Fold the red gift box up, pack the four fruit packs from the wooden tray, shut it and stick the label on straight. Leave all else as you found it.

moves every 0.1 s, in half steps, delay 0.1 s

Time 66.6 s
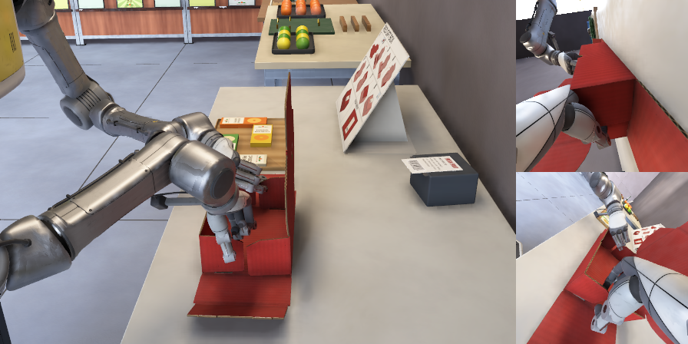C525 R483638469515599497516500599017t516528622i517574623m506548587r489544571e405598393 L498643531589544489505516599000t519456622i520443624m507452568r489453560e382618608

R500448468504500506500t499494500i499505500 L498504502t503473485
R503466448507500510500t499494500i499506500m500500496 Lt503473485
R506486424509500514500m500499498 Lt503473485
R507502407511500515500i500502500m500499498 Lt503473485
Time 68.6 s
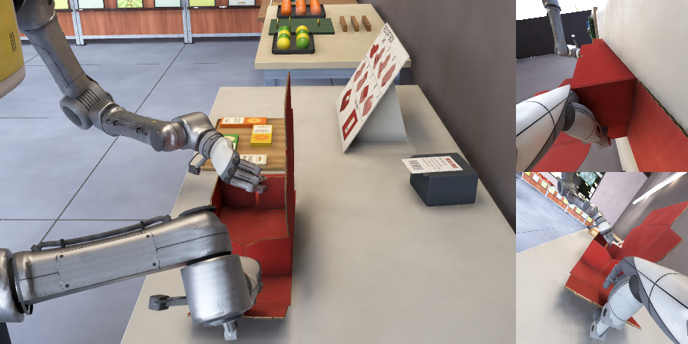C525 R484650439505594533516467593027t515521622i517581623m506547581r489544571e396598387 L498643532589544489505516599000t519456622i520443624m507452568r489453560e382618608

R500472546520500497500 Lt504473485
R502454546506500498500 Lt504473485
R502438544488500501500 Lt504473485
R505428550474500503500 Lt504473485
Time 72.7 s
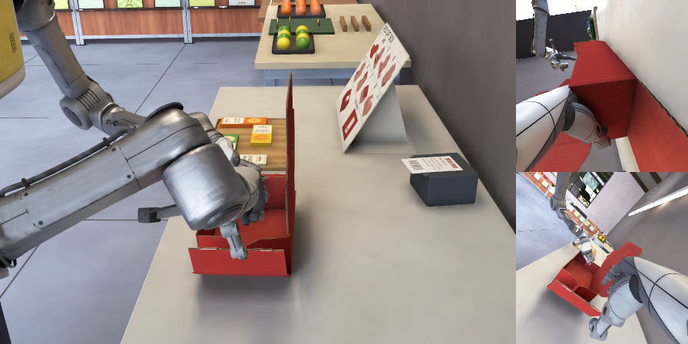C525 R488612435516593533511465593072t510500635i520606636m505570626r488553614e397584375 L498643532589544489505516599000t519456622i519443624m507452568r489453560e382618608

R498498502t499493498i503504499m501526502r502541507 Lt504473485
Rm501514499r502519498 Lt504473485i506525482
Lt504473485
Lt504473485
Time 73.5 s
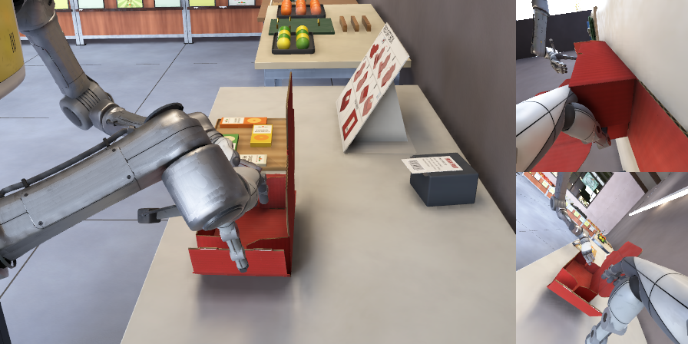C525 R488613433516592534511464593098t509494633i525608635m507609635r489609631e395584374 L498643532589543489505516599000t519456622i520443624m507452568r489453560e382619608

R483530441516498497500t502511500i500490500m500489500r500490500 L498500500500500494500t504473485
R485536451516498497500t502510500i500490500m500489500r500490500 Lt504473485
R490542464514498497500t502511500i500490500m500489500r500489500 Lt504473485
R493552482512498499500t502511500i500489500m500489500r500489500 Lt504473485
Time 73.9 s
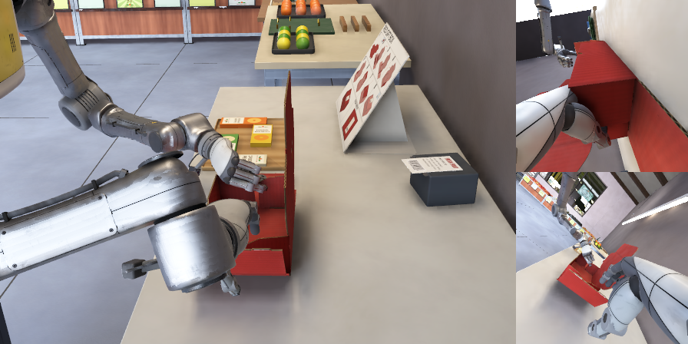C525 R485619422518587545508453588071t512508634i525594636m507595635r489596631e390588375 L498643531590542489505516599000t519456622i520443624m507452568r489453560e381619608

R496558496510500499500t502511500i500489500m500489500r500489500 Lt504473485
R498560508508500500500t502509500i500490500m500489500r500489500 Lt504473485
R499556518506500500500t500504500i500497500m500499500r500494500 Lt504473485
R499550528506500500500t501517497i500490498m500495499r500496500 Lt504473485
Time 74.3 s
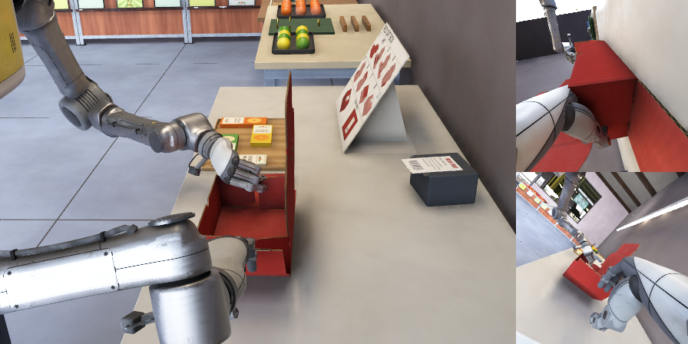C525 R484633423518583552507446584044t514521634i524581636m507581635r489581631e391594381 L498643531590542489505516599000t519456622i520443624m507452568r489453560e381619608

R500546536504500500500t500499500i500498500m500498500r500499500 Lt504473485
R502542542504500498500t499498500m500499500r500499500 Lt504473485
R502540544t499494502m500499501r500499500 Lt504473485
R503524550504500500500t500499501 Lt504473485
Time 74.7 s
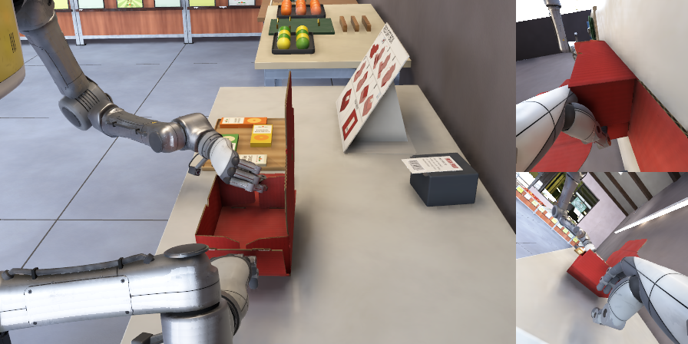C525 R485641429519581555507443582040t514523633i525578635m507580635r489580631e393600387 L498643531590542489505516599000t519456622i520443624m507452568r489453560e381619608

R503498556506500500500 Lt504473485
R503478560506500500500 Lt504473485
R503470560e502506508 Lt504473485
R503468558e502502506 Lt504473485
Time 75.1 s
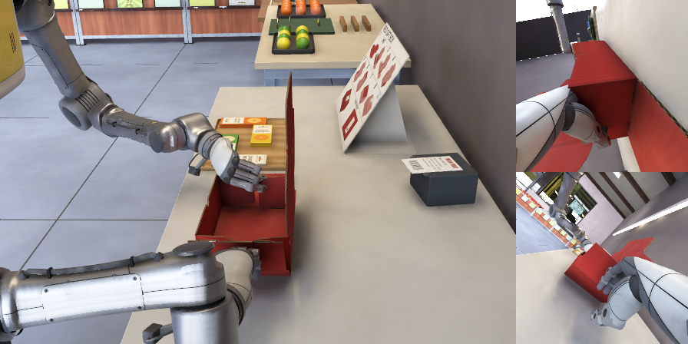C525 R486641441518579558507440580040t514523634i525578635m507579636r489579631e393602390 L498643531590542489505516599000t519456622i520443624m507452568r489453560e381619608

R503464556e504502506 Lt504473485
R503466558e507504510 Lt504473485
R503470560e509506512 Lt504473485
R505478562e511508517 Lt504473485
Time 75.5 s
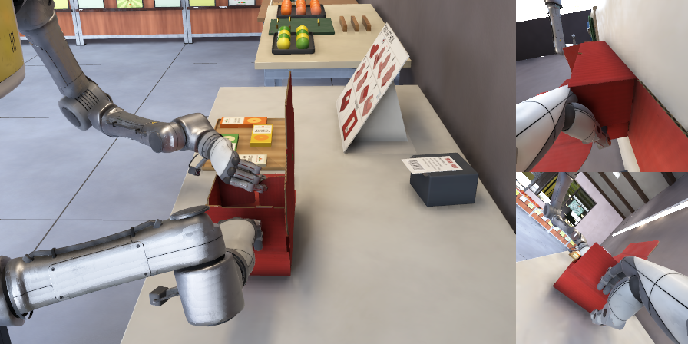C525 R487634454518580558507440580039t514523634i525578635m507578636r489579631e394603391 L498643531590542489505516599000t519456622i520443624m507452568r489453560e381619608

R505486566e513510521 Lt504473485
R505494564500502496500e513512523 Lt504473485
R507504562496504494500 Lt504473485
R509510554490506493500 Lt504473484
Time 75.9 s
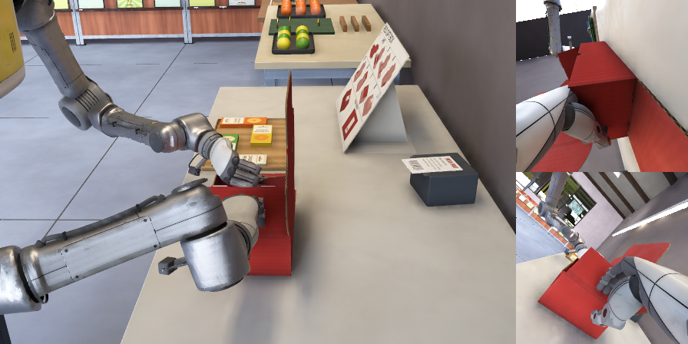C525 R489632466520580557507441581037t514523634i524573634m507579636r489579631e396605395 L498643532590542489505516599000t519456622i519443624m507452568r489453560e381619608

R508516544482506491500i501507502 L498500500t504472484
R506522530473508489500i501506501 Lt504472484
R505520518469510486500 Lt504472484
R503520510465510482500 Lt504472484
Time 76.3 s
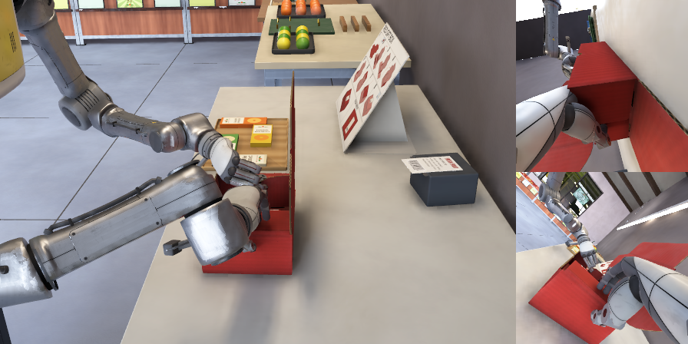C525 R491636472527585545507452587041t514523634i525581636m507579636r489579631e397606397 L498643532590542489504516599000t519456622i519443624m507452568r489453560e381619608

R502520508465508482500 Lt504472484
R502522506465508482500i500498500 Lt504472484
R502524506465508480500 Lt504472484
R502526504467506478500i500497500 Lt504472484
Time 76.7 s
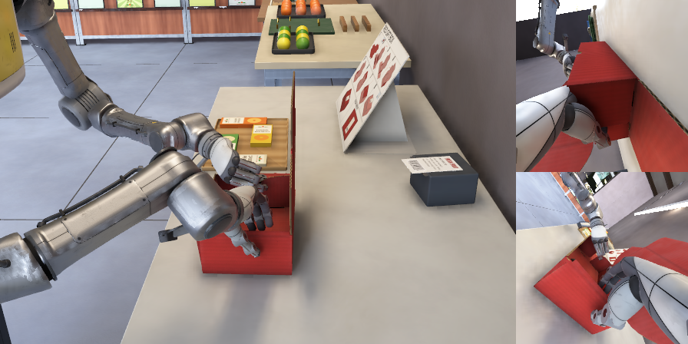C525 R492640473540589521508473596041t514523634i525582636m507579636r489579631e395607398 L498643532590542489504516599000t519456622i519443624m507452568r489453560e381619608

R502526500469504476500i500497500 Lt504473484
R503528490469504474500i500496500 Lt504473484
R503530478470504471500 Lt504472484
R499524478479502477500 Lt504472484
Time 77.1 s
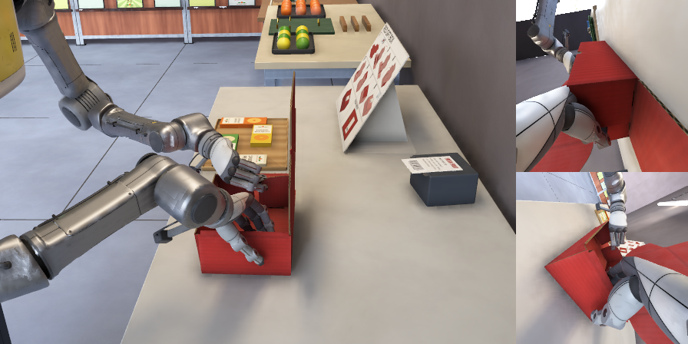C525 R494646470557582499508496600041t514523634i525581636m507579636r489579631e391611402 L498643532590542489505516599000t519456622i519443624m507452568r489453560e381619608

R499512486i500496499 Lt504472484
Ri500495499 Lt504473484
Rt500501500i500496499 Lt504473484
R500502496t501504500i500498500r500497500 Lt504473484
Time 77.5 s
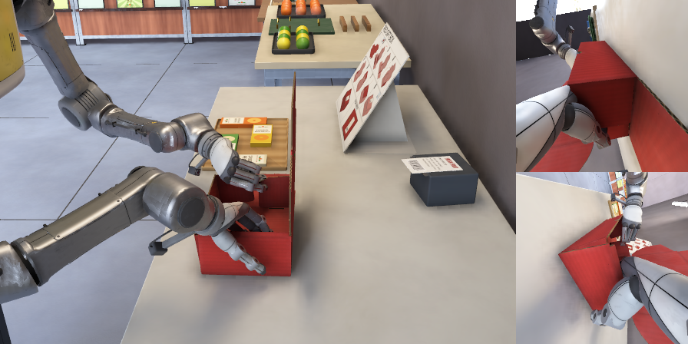C525 R494647469561579496508499600041t514523634i525581635m507579636r489579631e389612402 L498643532590542489505516599000t519456622i520443624m507452568r489453560e381619608

Rt501505500i500499500r500496500 Lt504472484
Rt501505500i500499500r500496500 Lt504472484i506524482
Rt501504500i500499500r500496500 Lt504472484
Rt501504500r500496500 Lt504473484
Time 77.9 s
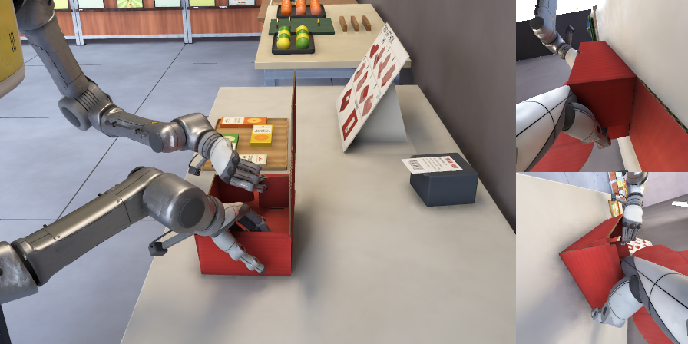C525 R494647469561579495508499600036t515528634i525582636m507580636r489575631e389612402 L498643532590542489505516599000t519456622i519443624m507452568r489453560e381619608

Rt501504500i500499500r500501500 Lt504473484
Rt501504500r500501500 Lt504473484
Lt504473484
Rt501503500 Lt504472484
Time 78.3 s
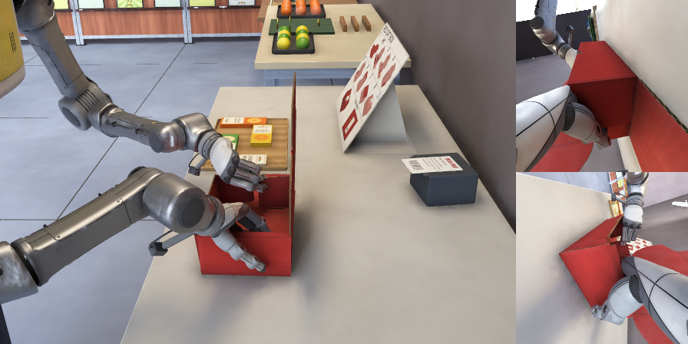C525 R494647469561579495508499600032t516534634i525583636m507580636r489576631e389612402 L498643532590542489505516599000t519456622i519443624m507452568r489453560e381619608

Rt500503500 Lt504472484
Rt500503500 Lt504473484
Rt500503500 Lt504473484
Rt500503500 Lt504473484
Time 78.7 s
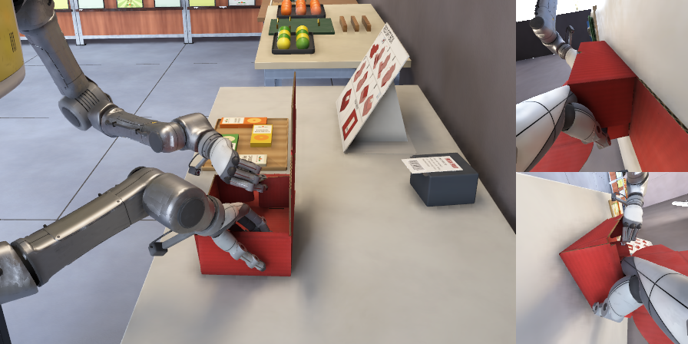C525 R494647469561579495508499600028t516537634i525583636m507580636r489576631e389612402 L498643532590542489505516599000t519456622i519443624m507452568r489453560e381619608

Rt500503500 Lt504472484
Rt500503500 Lt504472484
Rt500503500 Lt504472484
Rt500503500 Lt504473484
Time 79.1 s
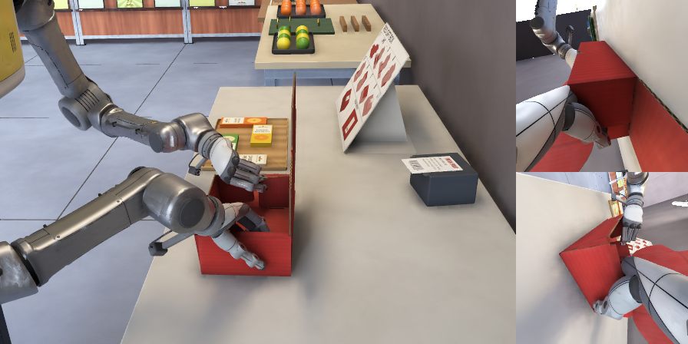C525 R494647469561579495508499600025t517541634i525583636m507580636r489576631e389612402 L498643532590542489505516599000t519456622i519443624m507452568r489453560e381619608

Rt500503500 Lt504473484
Rt500503500 Lt504472484
Rt501503500 Lt504472484
Rt500507497i499494499m500496499r500499500 Lt504472484
Rt502522490i499485497m500492497r500497499 Lt504472484
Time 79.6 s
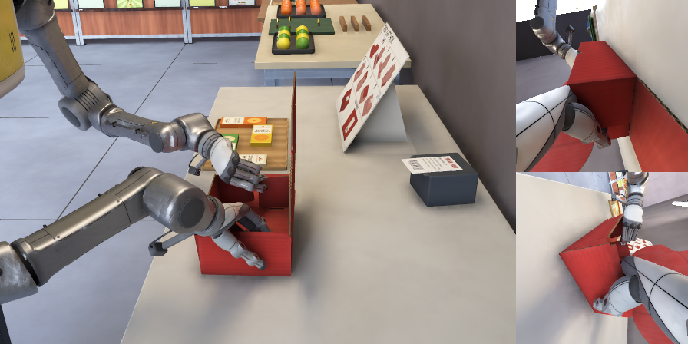C525 R494647469561579495508499600022t517544635i525582636m507580636r489576631e389612402 L498643532590542489505516599000t519456622i519443624m507452568r489453560e381619608

Rt504534481i498477494m500487496r500494499 Lt504472484
Rt504535479i498477494m499488496r500494498 Lt504472484
Rt504533481m499489497r500494499 Lt504472484
Rt503531482i498483495r500494499 Lt504472484
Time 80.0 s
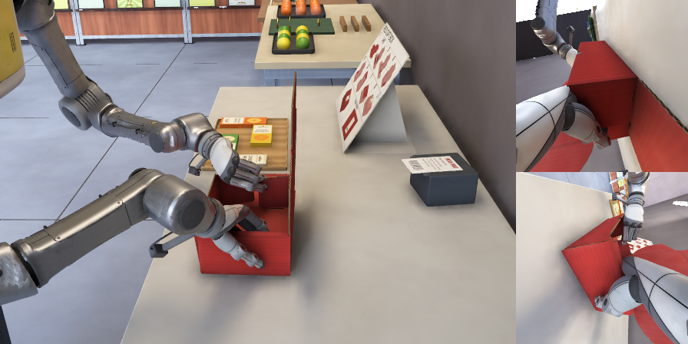C525 R494648468561579495508500600007t519550631i525573634m506573634r489572630e389612402 L498642532590542489505516599000t519456622i519443624m507452568r489453560e381619608

Rt503530483r500494499 Lt504472484
Rt503530483r500494498 Lt504472484
R498496504t502530483m500492497r500493498 Lt504472484
Rt502530483 Lt504472484
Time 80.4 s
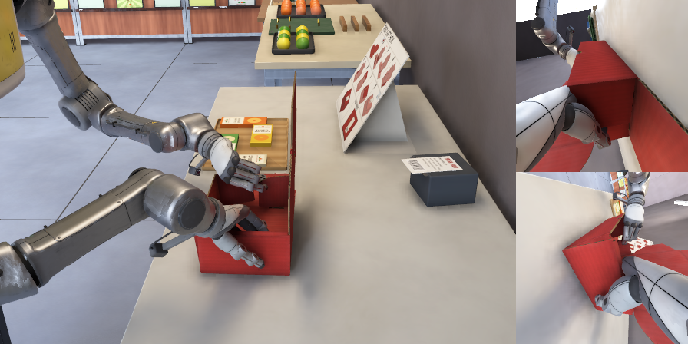C525 R494648468561579494508501600005t519551631i525572634m507572634r489572631e389612402 L498642532590542489505516599000t519456622i519443624m507452568r489453560e381619608

Rt502530483 Lt504472484
R498496504502500498500t502529483 Lt504472484
R496500500501500486500t502529483 Lt504472484
R494504498499500474500t501529483 Lt504472484
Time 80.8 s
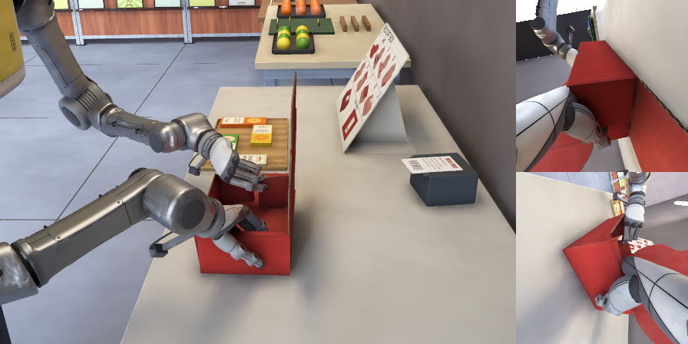C525 R494648468564577494508500600005t519551632i525572634m507572634r489572631e387613402 L498642532590542489505516599000t519456622i519443624m507452568r489453560e381619608

R494506498499500476500t501529483 Lt504472484
R494510498499500482500t501529483r500494498 Lt504472484
R496514498501498484500t501529483i499488496r500495499 Lt504472484
R496516498501496484500t504531481i498486495r500498500 Lt504472484
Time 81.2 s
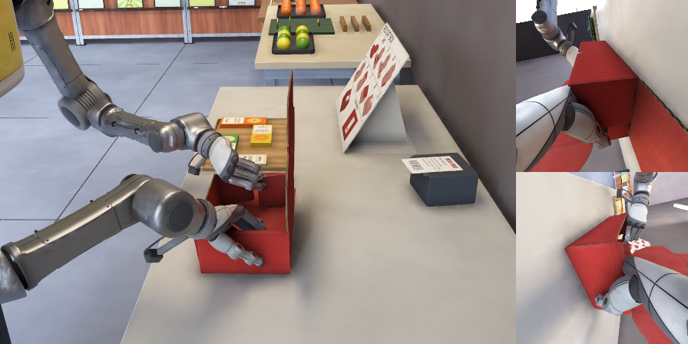C525 R494647468569572492510501599004t519551632i525571634m507571634r489571631e384615405 L498642532591541489505516599000t519456622i519443624m507452568r489453560e381619608

R496516498501496482500t504531481 Lt504472484
R494516498501496480500t504531481r500499500 Lt504472484
R494518496499494478500t504531482 Lt504472484
R496518496499494478500t504531481r500499499 Lt504472484
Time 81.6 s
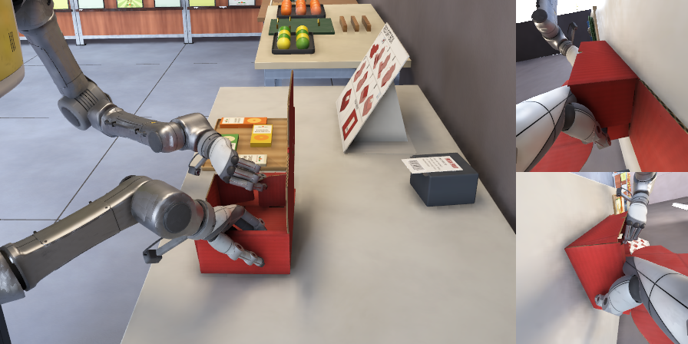C525 R494647468570571492511501599004t519551632i524570633m507571634r489572632e383615405 L498642532591541489505516599000t519456622i519443624m507452568r489453560e381619608

R496520496499494478500t504531481 Lt504472484
Rt504531481 Lt504472484
Rt504531481r500495499 Lt504472484
Rt504531481 Lt504472484
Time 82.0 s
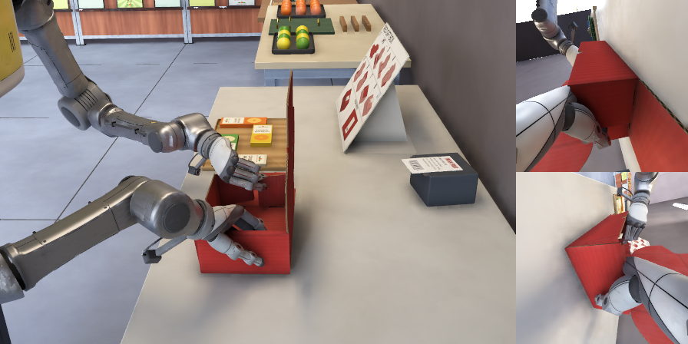C525 R494647468570571491511501599004t519551632i524571633m507571634r489571631e382616405 L498642532591541489505516599000t519456622i519443624m507452568r489453560e381619608

Rt504531481 Lt504472484
Rt504531481r500498499 Lt504472484
R496520496501494476500t504531481 Lt504472484
R494524498499494472500t504531481 Lt504472484
R494526498498494468500t504531481r500496499 Lt504472484
R494530498498492468500t504531481r499495499 Lt504472484
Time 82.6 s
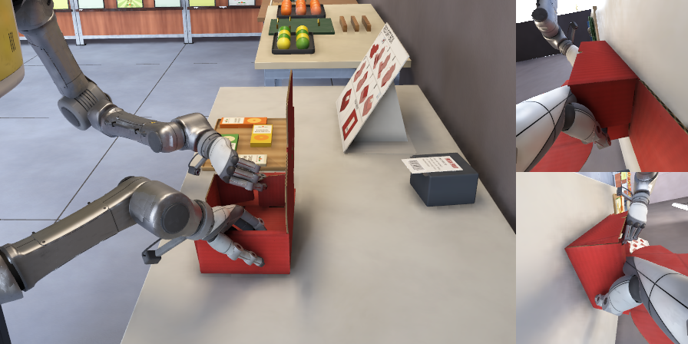C525 R494647468572569491512501599004t519551632i524570633m507571634r489572631e381616406 L498642532591541489505516599000t519456622i519443624m507452568r489453560e381619608

R494532498498492466500t504531481 Lt504472484
R494536496496492468500t504532481r500498499 Lt504472484
R494538494494492470500t504532481i499487496r500499500 Lt504473484
R496540494t504533480 Lt504473485
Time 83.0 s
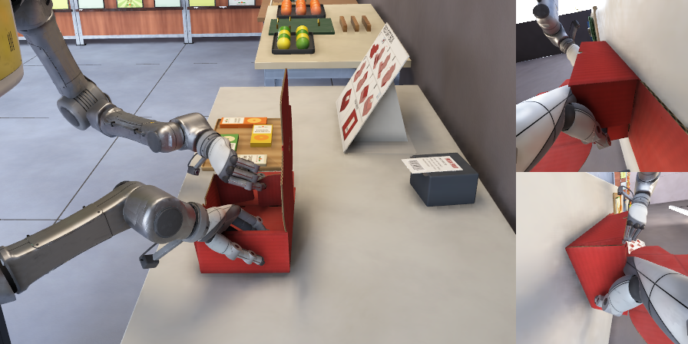C525 R493646468575565492512498599004t518549632i524569633m507570633r489571631e379617407 L497642532591540489505516599000t519456622i519443624m507452568r489453560e381619608

Rt504533480 Lt504473485
Rt504533480r500500499 Lt504472485
Rt504533480 Lt504472485
R496540494493492478500t504533480r500499500 L506506498500500504500t502479490i504519488
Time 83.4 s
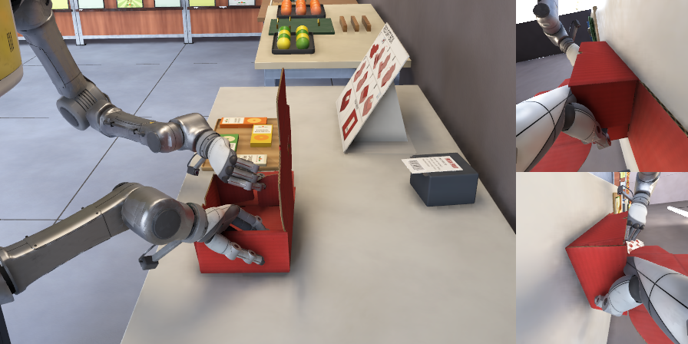C525 R493646469576565492512498599004t518549632i524568633m507570633r489571631e378618407 L497642532591540489505516599000t519456622i519443624m507452568r489453560e381619608

R496536494493492486500t504533480r500496499e480504499 L506502500501500512500t501493497i502507497
R498534494496492496500t504533480e494498492 L508500500503500520500t500501500i500500501
R500528494498492502500t504533480r500498500e505490484 L506498500503502516500i500499500
R498518496500492502500t504532481r500498500e507488482 L502496498501500510500t500499500i499500500
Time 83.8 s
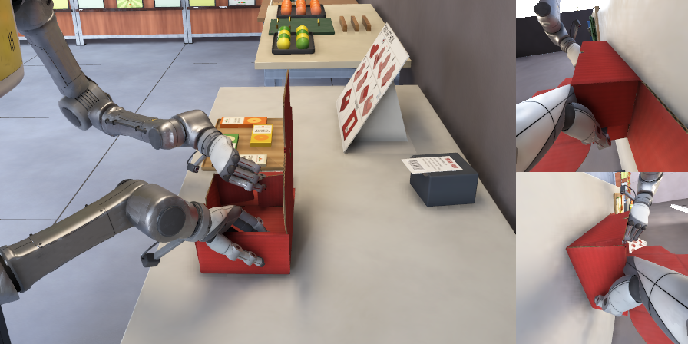C525 R494648468570571492511500599004t519550632i524569634m506570633r488571630e382616406 L498642532586549489503515599000t518458622i520442625m507452568r489453560e384618608

R498516496502494498500t504532481 L502492498501500518500t500499500
Rt504532481r501500500 L504484498504500530500t500501500i500499499e540488506
Rt504532481 L506462500504500536500t499506500i499494499m500500501r500501501e557480511
Rt504532481 L504444500504500538500t498511500i498488499m500500504r500502505e567474515
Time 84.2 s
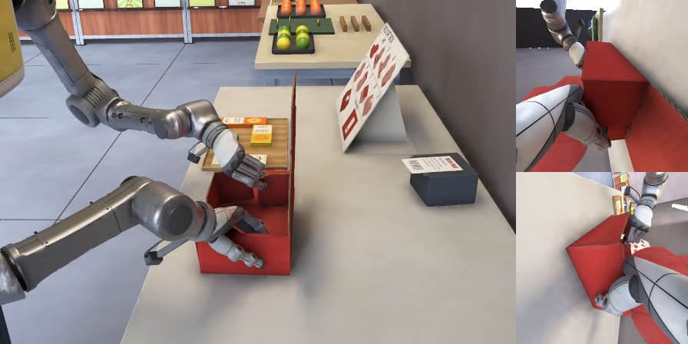C525 R494648468569572493510500599004t519550632i523570634m506570633r489571631e383615405 L498641532579561490501514599000t518459622i519441624m507452568r489453560e390616610

Rt504532481r500499500 L504434500504500540500t498513500i498487499m500502508r500501506e577464518
Rt504532481 L504438504504502540500t498512500i499489500m500502508r500501506e579458520
Rt504532481 L502450508504502540500t498511500i499491500m499500507r500501505e575454522
Rt504532481r499500500 L499464514504502538500t499509500i499492500r500502504e567454525
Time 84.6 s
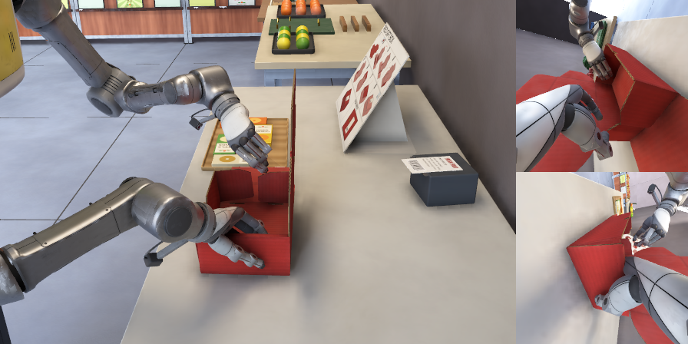C525 R494648468570571493510500600004t519550632i523570634m506570633r489571631e383615405 L498629532560580492498512599017t516473622i518426623m507454576r489455567e405608613

R496516494t504532481 L495480522504504538500i499494500m500499503r500501503e557454525
R495516490t504532481 L493492528502504540500t500502500
R495516486t504531481 L494500530502504540500r500500501
R495516484498498498500t504531481r500498499 L494502530504506538500
